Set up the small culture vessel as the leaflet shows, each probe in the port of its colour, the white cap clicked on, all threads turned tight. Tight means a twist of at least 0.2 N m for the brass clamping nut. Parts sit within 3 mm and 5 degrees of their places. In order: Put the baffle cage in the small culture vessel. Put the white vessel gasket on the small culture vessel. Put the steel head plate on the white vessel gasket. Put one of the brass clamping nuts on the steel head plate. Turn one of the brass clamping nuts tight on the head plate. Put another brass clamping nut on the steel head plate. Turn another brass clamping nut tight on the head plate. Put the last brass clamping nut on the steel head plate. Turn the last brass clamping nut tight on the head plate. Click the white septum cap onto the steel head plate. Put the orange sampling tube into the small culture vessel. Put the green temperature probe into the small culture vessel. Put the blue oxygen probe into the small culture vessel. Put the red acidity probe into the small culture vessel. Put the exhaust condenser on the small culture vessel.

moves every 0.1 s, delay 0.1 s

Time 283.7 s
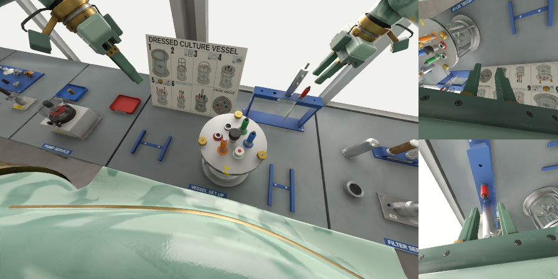C562 R584580347479598503481499402032e606535274 L450562325539591490436535568026e371527287 E515562

R498511501501500500500
hold
R499500499
hold
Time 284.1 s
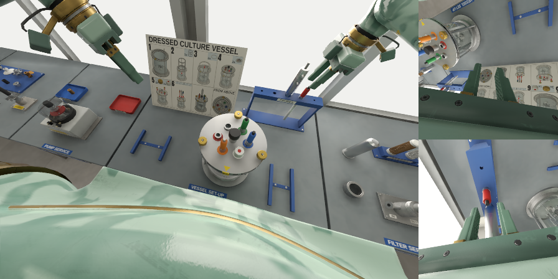C562 R584583347479598504481500402032e606537274 L450562325539591490436535568026e371527287 E515562

R500501499
R500509500
R501517500
R501520500
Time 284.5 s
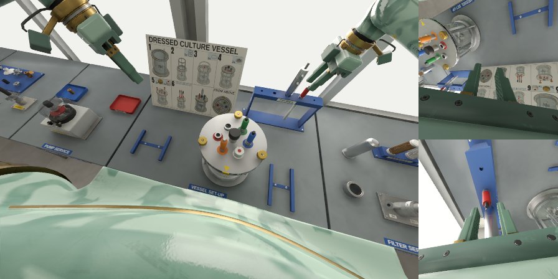C562 R584586347479598504481500402032e606538274 L450562325539591490436535568026e371527287 E515562

R500520500
R500517499
R500514499
R500508500
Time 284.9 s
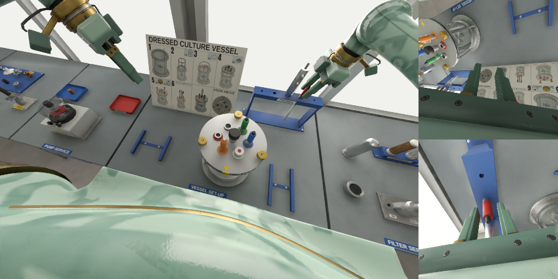C562 R584594347479598504481500402032e606542273 L450562325539591490436535568026e371527287 E515562

hold
hold
R500499499500500500468
hold
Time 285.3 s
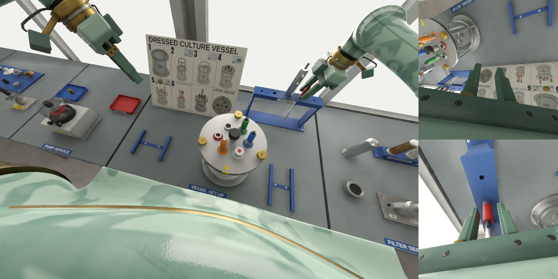C562 R584596347479598504481500402032e606544273 L450562325539591490436535568026e371527287 E515562

hold
hold
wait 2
R500489499
R500477499
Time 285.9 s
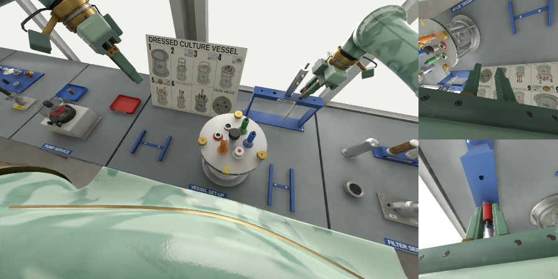C562 R584596347479598504481500402016e606544273 L450562325539591490436535568026e371527287 E515562

R500470500
R500467500
R499466499
R499466499
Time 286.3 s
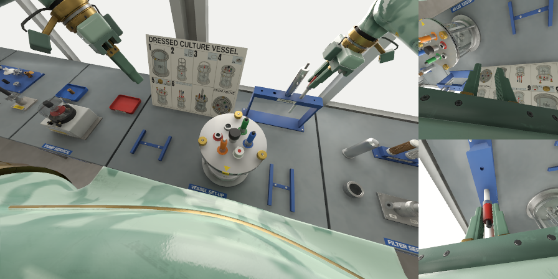C562 R584582347479598504481500402016e606538274 L450562325539591490436535568026e371527287 E515562

R500466500
R500466500
R500466499
R500466499
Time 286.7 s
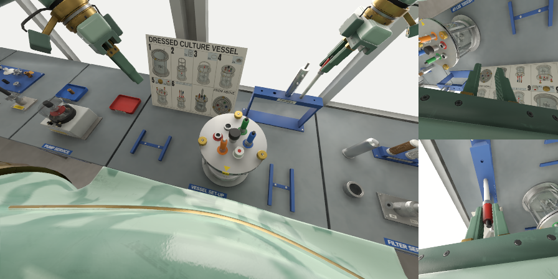C562 R584567347479598504481500402016e605530275 L450562325539591490436535568026e371527287 E515562

R500464499
R499460499
R499453499
R497448498
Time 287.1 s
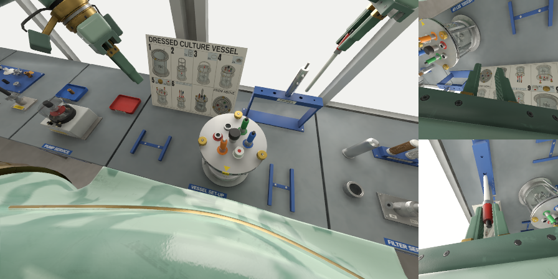C562 R584550347479598504481500402016e602520276 L450562325539591490436535568026e371527287 E515562

R489450493500502500500
R478456487500503500500
R467471480500505500500
R458486475500506500500
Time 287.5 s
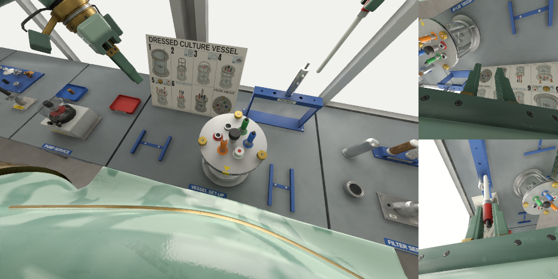C562 R577530343480598505477500403016e596507276 L450562325539591490436535568026e371527287 E515562

R455495472500506500500
R453498471500507501500e508488488
R452500471499507501500e503489491
R452500471499506501500e499491495
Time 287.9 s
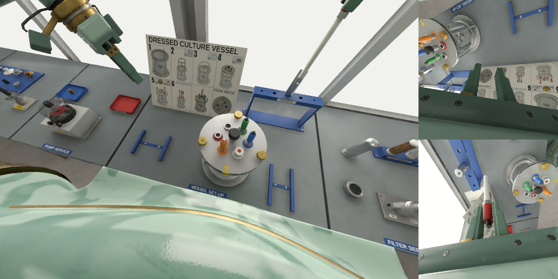C562 R557528331481598507467501406016e601502270 L450562325539591490436535568026e371527287 E515562

R453500472500506501500
R453500472500507501500
R452500471500507501500
R452500471500506501500
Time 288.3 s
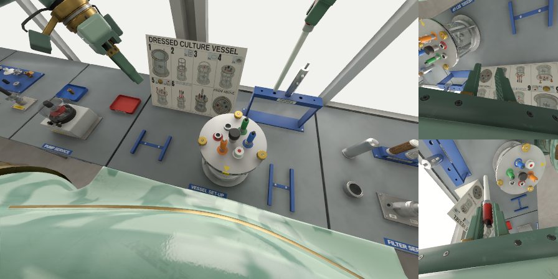C562 R536528318482598509457501410016e599497268 L450562325539591490436535568026e371527287 E515562

R452500472500506500500
R452501472500507501500
R453506472500507501500
R456514474500506501500
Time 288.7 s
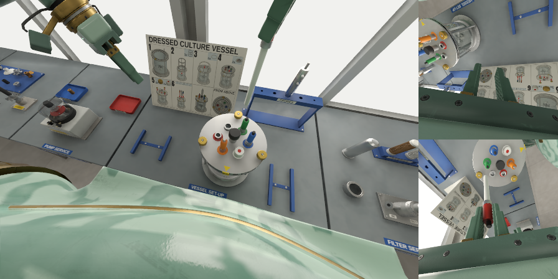C562 R515528306483598511448501415016e591489269 L450562325539591490436535568026e372527287 E515562

R466527480500504501500
R477536486500503501500
R488533493
R495524497
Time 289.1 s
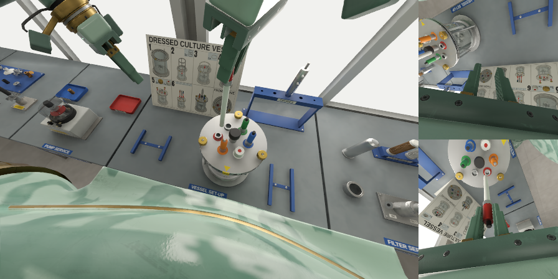C562 R503541298484598513443501418016e582488273 L450562325539591490436535568026e372527287 E515562

R498512499
hold
hold
hold
R501506499500500501500
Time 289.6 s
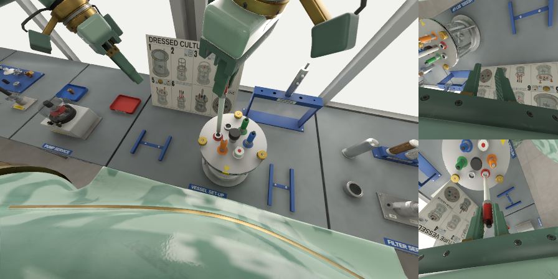C562 R502545298483598512443501418016e582491275 L450562325539591490436535568026e371527287 E515562

R500512499
R500512499
R500509499
R500505500
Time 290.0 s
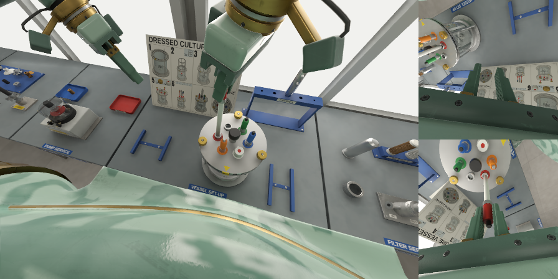C562 R502549298482598512443500418016e582493276 L450562325539591490436535568026e371527287 E515562

hold
hold
R500499499
R500501499
R500510499
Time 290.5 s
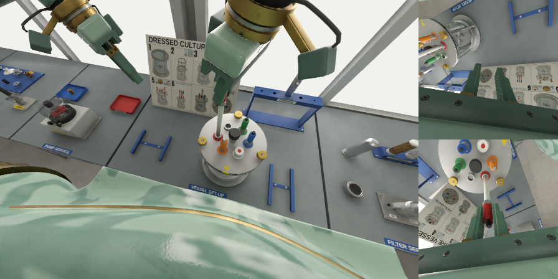C562 R502551298483598512443500418016e582494277 L450562325539591490436535568026e371527287 E515562

R500520500
R500526500
R500529500
R500530499
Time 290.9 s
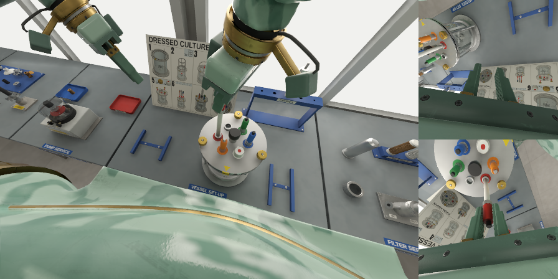C562 R502559298482598512443500418016e583498279 L450562325539591490436535568026e371527287 E515562

R500530499
R500530500
R500530500
R500527499
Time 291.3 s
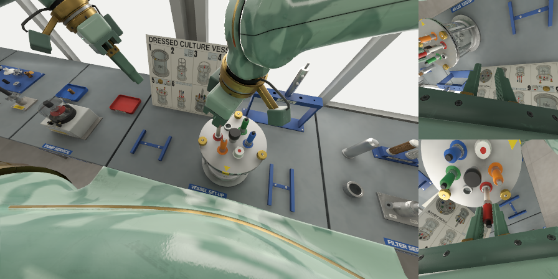C562 R502573298482598512443500418016e582505283 L450562325539591490436535568026e371527287 E515562

R500524499
R500518499
R500511499
R500505499
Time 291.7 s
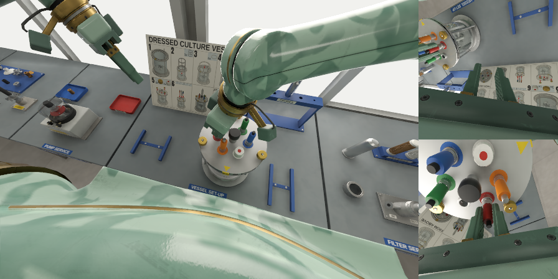C562 R502583298482598512443500418016e581512285 L450562325539591490436535568026e371527287 E515562

R500502499500500500510
hold
hold
hold
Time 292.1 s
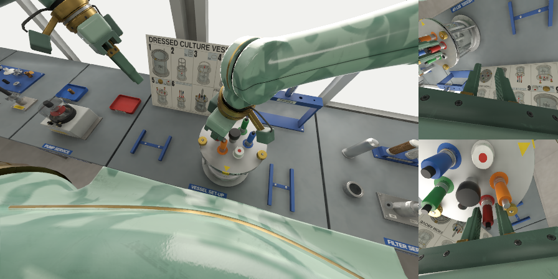C562 R502585298482598512443500418026e581513286 L450562325539591490436535568026e371527287 E515562

hold
hold
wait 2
R500488499
R500476499500500500520
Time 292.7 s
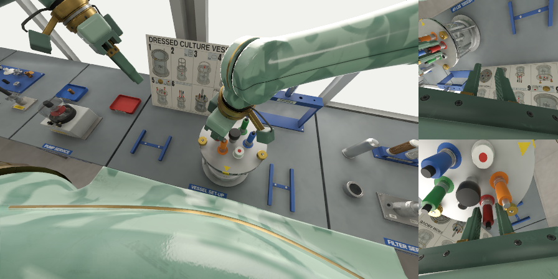C562 R502583297482598512443500418026e582512285 L450562325539591490436535568026e371527287 E515562

R501471499
R500469500
R500468500
R502468500499501500500
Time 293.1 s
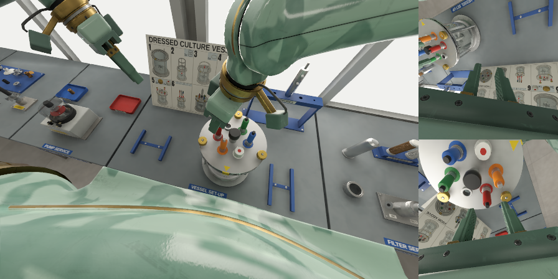C562 R502571298482598513443500418046e582505283 L450562325539591490436535568026e371527287 E515562

R509471506499505500500
R518476513499509499500
R529486521499513499500
R537495527499517499500
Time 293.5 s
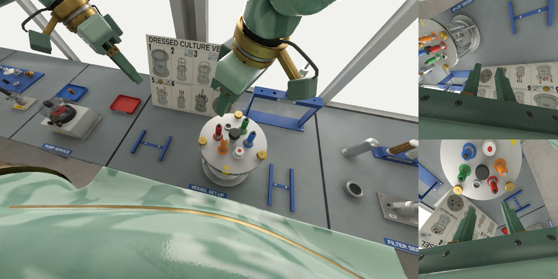C562 R508560302484598513435500424046e585498278 L450562325539591490436535568026e372527287 E515562

R541500530499520499500
R543500531499521499500
R544500532499521499500
R544500532499522499500
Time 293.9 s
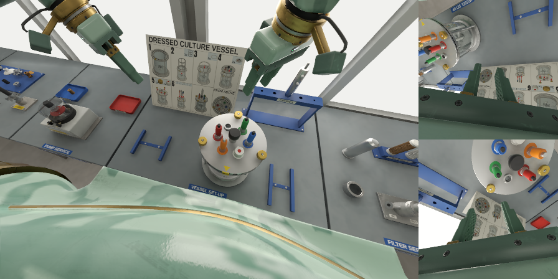C562 R526559316489598515415499447046e594498273 L450562325539591490436535568026e371527287 E515562

R544500532500522499500
R543499532501521499500
R543499531501521499500
R543500531501521499500
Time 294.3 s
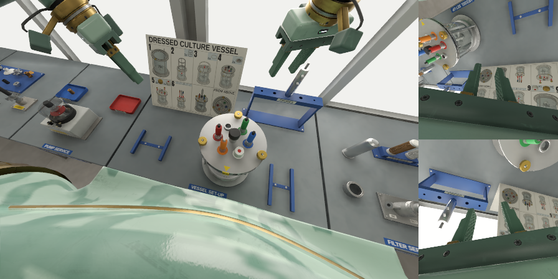C562 R545559330495599517402499478046e599500270 L450562325539591490436535568026e371527287 E515562

R544500532502521499500
R543500532502521499500
R539500529502520499500
R533501525502517500500
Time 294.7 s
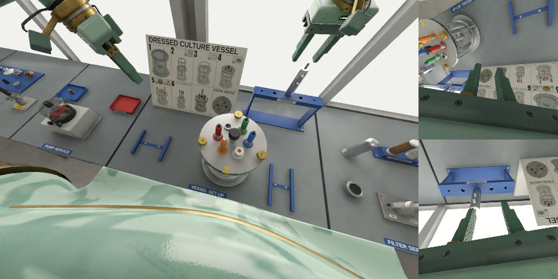C562 R564559344502598518401500510046e600502271 L450562325539591490436535568026e371527287 E515562

R522507517502511500500
R512511509502506499500
R504507504
hold
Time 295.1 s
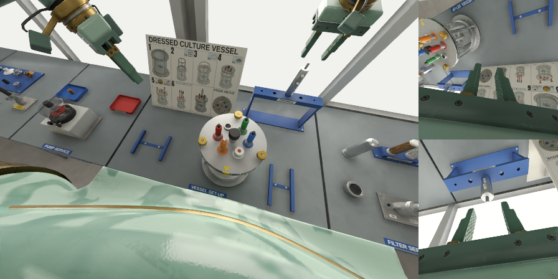C562 R573562351505598520403500525046e599505273 L450562325539591490436535568026e371527287 E515562

hold
R500500499
R500502499
R500510500
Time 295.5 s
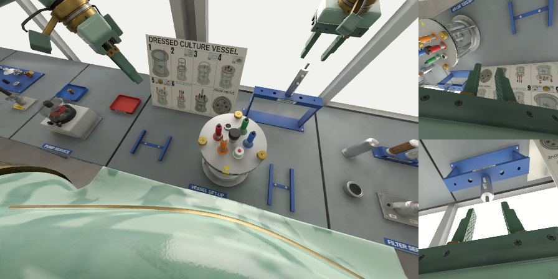C562 R573563351505598520403500525046e599505273 L450562325539591490436535568026e371527287 E515562

R499518500
R499522499
R500523499
R500521500
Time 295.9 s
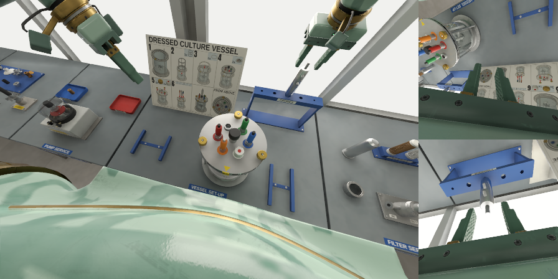C562 R573571351505598520403500525046e600509274 L450562325539591490436535568026e371527287 E515562

R500519500
R500516499
R499514499
R500508499
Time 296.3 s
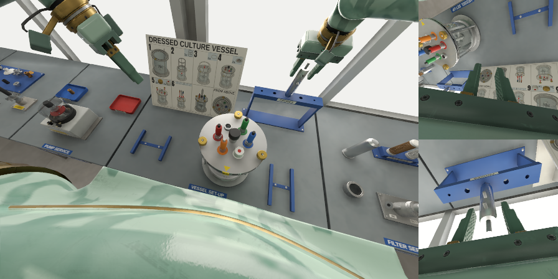C562 R573579351505598520403500525046e601513275 L450562325539591490436535568026e371527287 E515562

hold
hold
R500499500500500500460
R500499500500500500460
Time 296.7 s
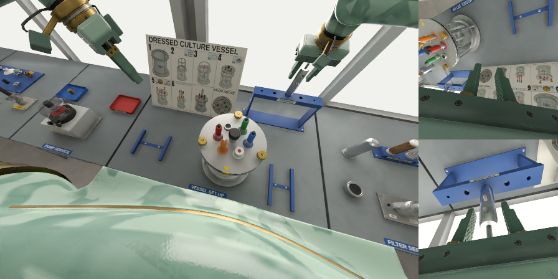C562 R573581351505598520403500525046e601514275 L450562325539591490436535568026e371527287 E515562

R499500500500500500464
hold
hold
hold
R500490499
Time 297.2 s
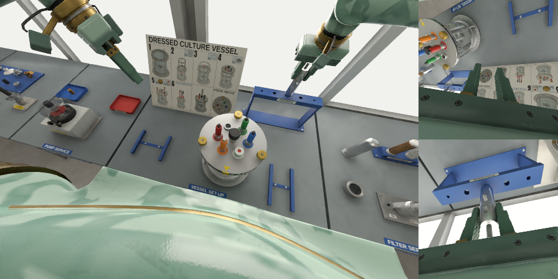C562 R573581351505598520403500525028e601514276 L450562325539591490436535568026e371527287 E515562

R500479499
R500470499
R499468499
R493473495e496483496
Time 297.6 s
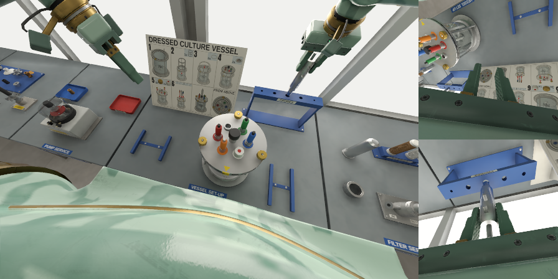C562 R573572351505598520403500525028e600511274 L450562325539591490436535568026e371527287 E515562

R486479490e497484495
R476483483e496482494
R468486477
R463487473
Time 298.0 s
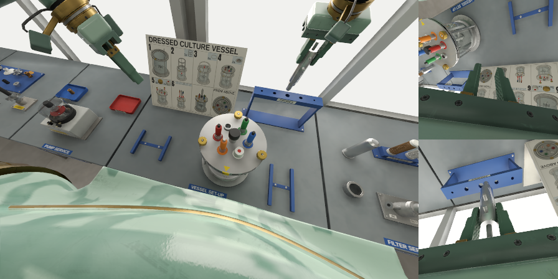C562 R565563345505598521403500525028e599503272 L450562325539591490436535568026e371527287 E515562

R460487471
R459487470
R459487470
R459486471
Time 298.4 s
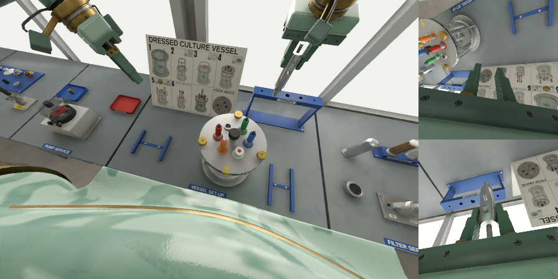C562 R545557331506598520403500525028e593492269 L450562325539591490436535568026e371527287 E515562

R458486470
R458487470
R459487471500500501500
R459488471
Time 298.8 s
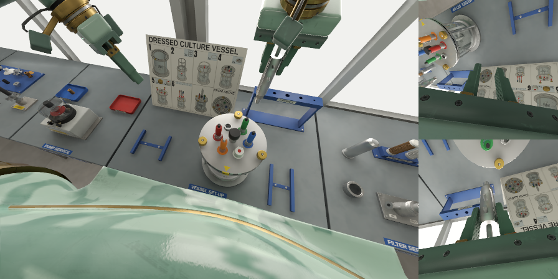C562 R529552320506598520403501525028e586485268 L450562325539591490436535568026e371527287 E515562

R460491471
R466503475
R473516480
R484520489
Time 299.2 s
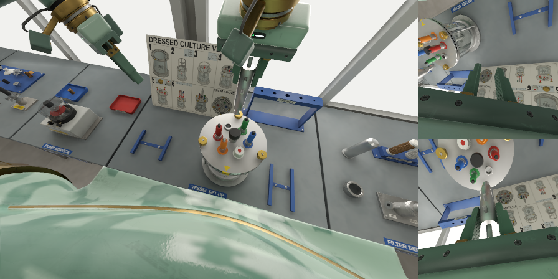C562 R512553307506598520403500526028e573479268 L450562325539591490436535568026e372527287 E515562

R494518496
R499510499
hold
hold
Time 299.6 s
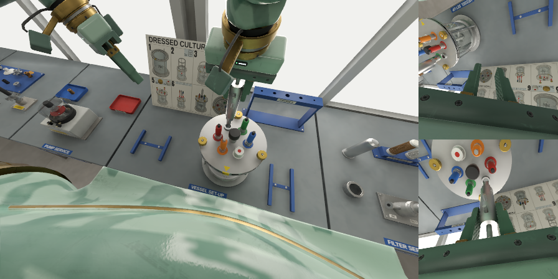C562 R511559306505598520403500525028e571480270 L450562325539591490436535568026e371527287 E515562

R500503500501500499500
R500507500
R500507500
R501505500501500500500
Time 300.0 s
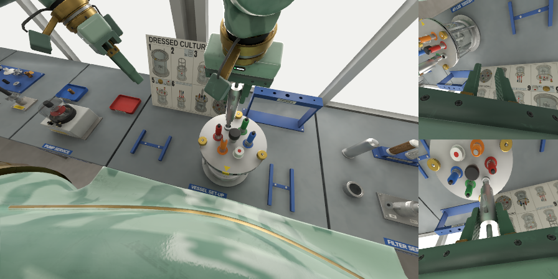C562 R511561306506598521403501525028e571481271 L450562325539591490436535568026e371527287 E515562

R501504499
R500504499
R500504499
R500504499
